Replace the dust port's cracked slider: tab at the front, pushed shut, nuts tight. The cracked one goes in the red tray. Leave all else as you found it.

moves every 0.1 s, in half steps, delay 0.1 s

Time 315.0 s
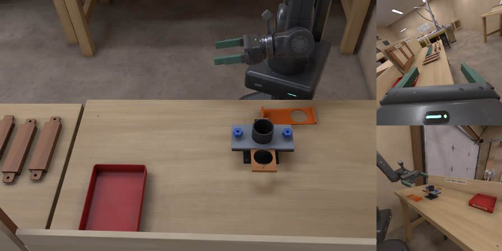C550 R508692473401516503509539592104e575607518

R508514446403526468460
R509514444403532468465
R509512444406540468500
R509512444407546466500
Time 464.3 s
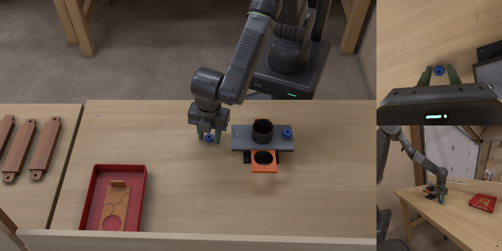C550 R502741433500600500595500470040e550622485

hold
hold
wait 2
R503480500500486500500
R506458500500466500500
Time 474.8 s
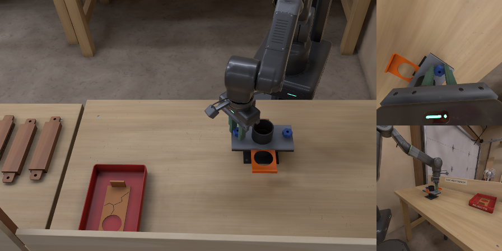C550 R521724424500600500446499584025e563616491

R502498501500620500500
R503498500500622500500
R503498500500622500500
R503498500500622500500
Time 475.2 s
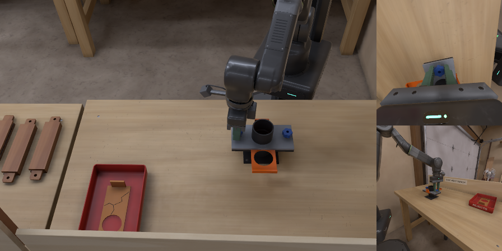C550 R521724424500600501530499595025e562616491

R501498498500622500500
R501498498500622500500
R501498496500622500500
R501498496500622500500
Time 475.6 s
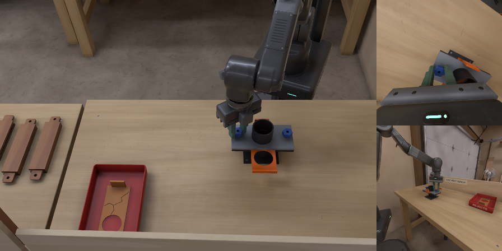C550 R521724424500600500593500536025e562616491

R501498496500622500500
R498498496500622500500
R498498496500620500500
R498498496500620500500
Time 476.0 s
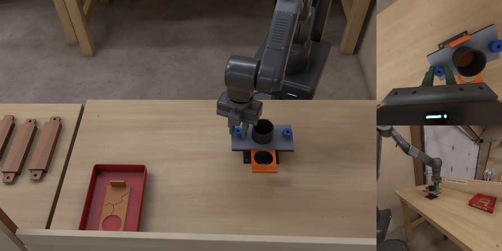C550 R522724424501600500586500449025e563616491

R497498497500622500500
R497498497500622500500
R497498497500622500500
R496498499500622500500
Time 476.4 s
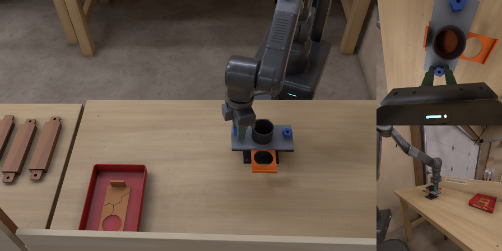C550 R522724424501600500515500401025e563616491

R496498499500622500500
R496498499502622501500
R496498502502622501500
R496498502500622500500
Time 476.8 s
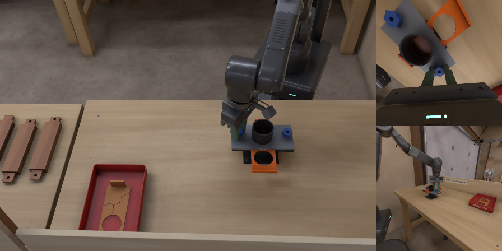C550 R522724423500600500432500427025e563616491

R496498502500622500510
R497498503502590501500
R497498503502542501500
hold
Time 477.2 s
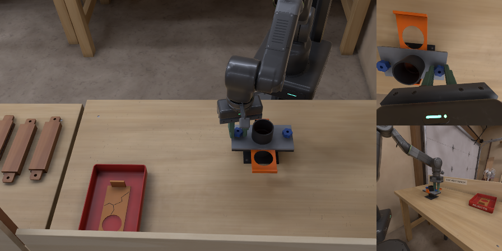C550 R522724423500600500400500491034e563616491

R500500503500502500500
hold
hold
R502498501500492500500
R502498501500452500500
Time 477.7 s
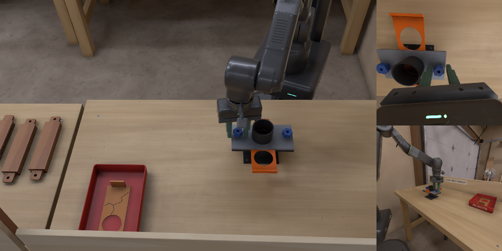C550 R521724424500600500400500493035e563616491

R502498501500410500500
R500498503500390500500
R500498503500388500500
R502498501500386500500
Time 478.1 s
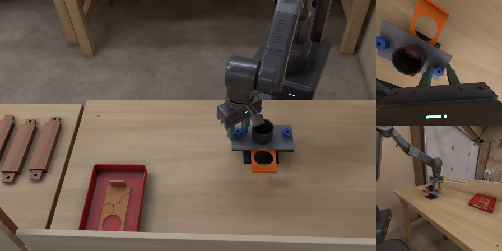C550 R521724424500600500419500442035e563616491

R502500501500386500500
R500500500500386500500
R499498502500386500500
R500498503500386500500
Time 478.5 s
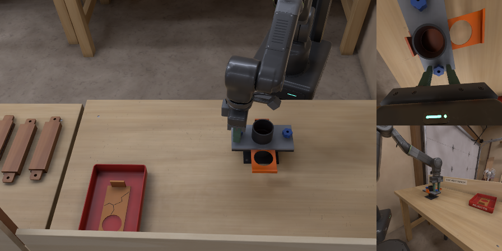C550 R522724423500600500489500401035e563616491

R500498503500386500500
R502498501500386500500
R502498501500388500500
R502498501500388500500
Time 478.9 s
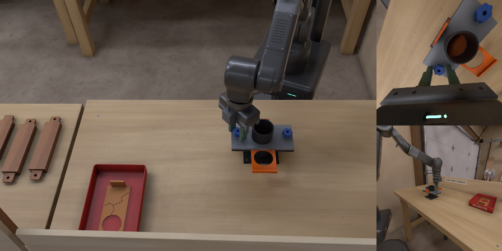C550 R521724423500600500568500426035e563616491

R500498503500386500500
R500500503500386500500
R500500503500386500500
R502498501500386500500
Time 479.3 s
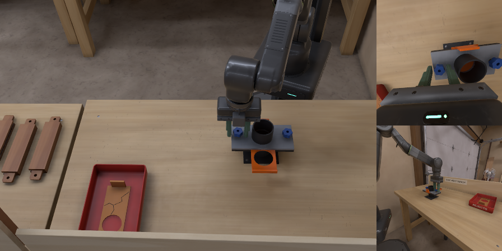C550 R521724424500600500600500501035e562616491

R502498501500386500500
R502498501500386500500
R499498502500386500500
R499498502499386502500
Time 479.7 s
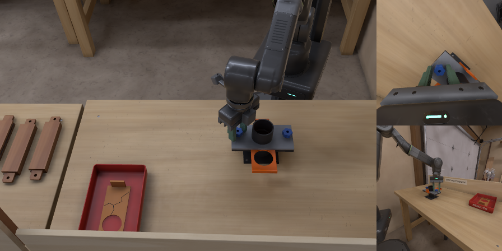C550 R522724424500600500565499576035e562616490

R500498503499386502500
R502498501500386500500
R502500501500388500500
R502500501500388500500
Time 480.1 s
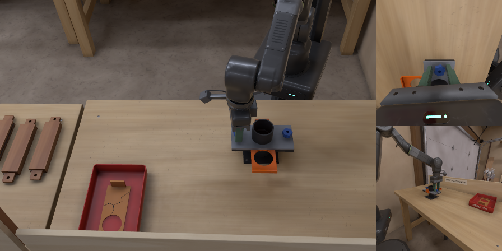C550 R521724424500600500486500599035e563616491

R500498503500394500465
R500498503500432500500
hold
hold
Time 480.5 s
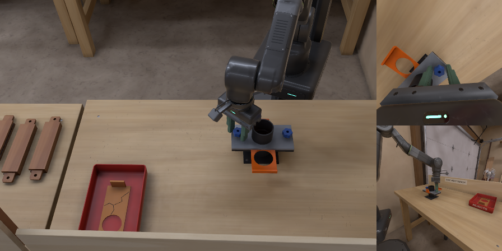C550 R521724424500600500426499567035e563616491

hold
hold
R502498501500508500500
R502498501500548500500
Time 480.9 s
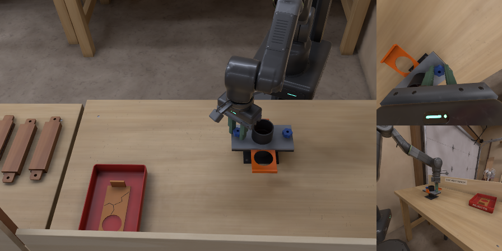C550 R521724424500600500425500566025e563616491

R502498501500594500500
R502498501500616500500
R502498501499620502500
R502498501500622500500
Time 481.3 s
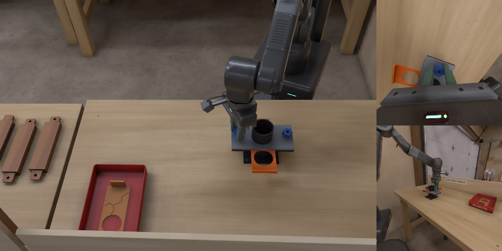C550 R521724424500600501473500596025e563616491

R500498500500622500500
R501498498499620502500
R501498498500620500500
R501498498500622500500
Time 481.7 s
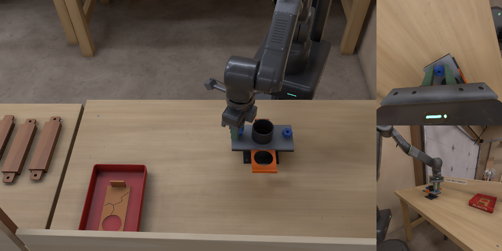C550 R521724424500600500558500581025e562616491

R500498497500622500500
R500498497500620500500
R500498497500620500500
R500498497500622500500
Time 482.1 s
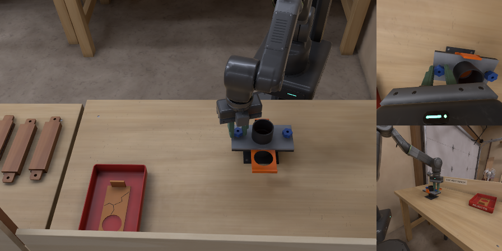C550 R522724424501600500600499505025e562616491

R498498496500622500500
R497498497500620500500
R497498497500620500500
R497498497502620501500
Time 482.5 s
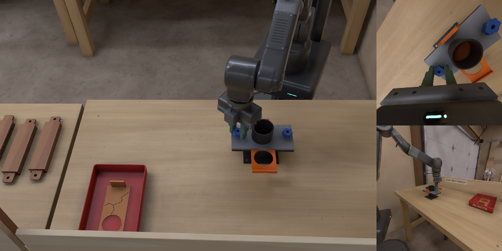C550 R522724424501600500566499425025e563616491

R497500497502620501500
R497500497500622500500
R496500499500622500500
R497500500500620500500
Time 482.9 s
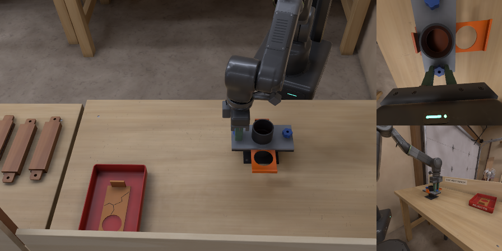C550 R522724424500600500483500401025e563616491

R497500500500620500500
R497500500500622500500
R497500500500614500510
R499500502500572500500
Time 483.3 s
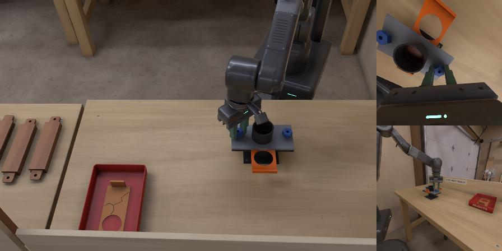C550 R522724423500600499412500452025e563616491

hold
hold
hold
R499498502
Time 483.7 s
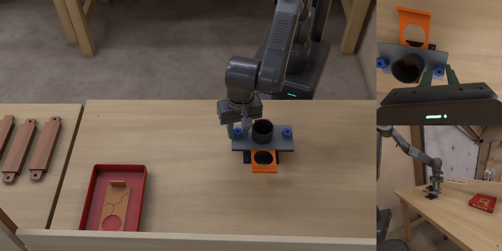C550 R522724423500600500402500482035e563616491

R500498503500492500500
R500498503500454500500
R502498501500412500500
R502498501500390500500
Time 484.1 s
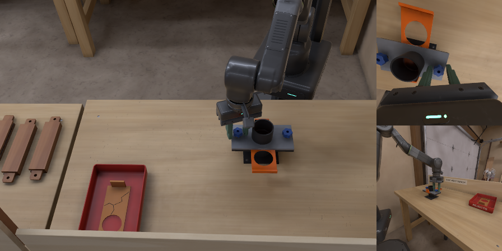C550 R521724424500600500405500468035e563616491

R502500501500386500500
R500500503500386500500
R500498503500386500500
R500498503500386500500
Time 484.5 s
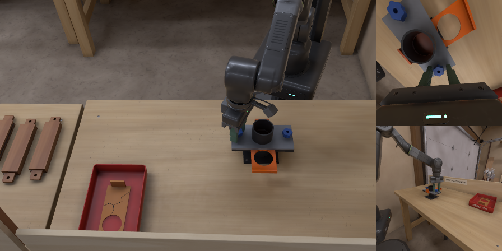C550 R521724423500600500460500408035e563616491

R502498501500386500500
R502498501500386500500
R500498500500386500500
R499498502500386500500
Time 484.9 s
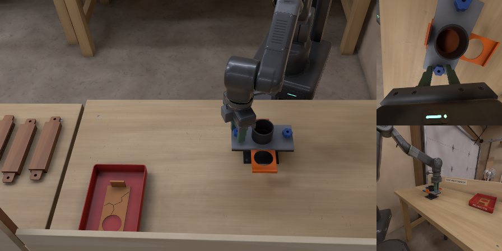C550 R522724424500600500542500409035e563616491

R500500503500386500500
R502498501500388500500
R502498501500388500500
R500498503500386500500
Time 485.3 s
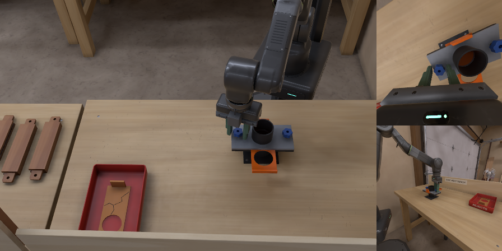C550 R521724424500600500596500471035e562616490

R500498503500386500500
R502498501500386500500
R502498501500386500500
R500500503500386500500
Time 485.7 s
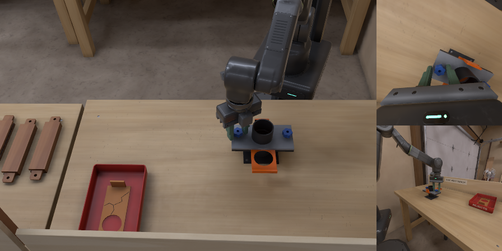C550 R521724424500600501585499552035e562616490

R500500503500386500500
R502498501498386499500
R502498501498386499500
R499498502499386502500
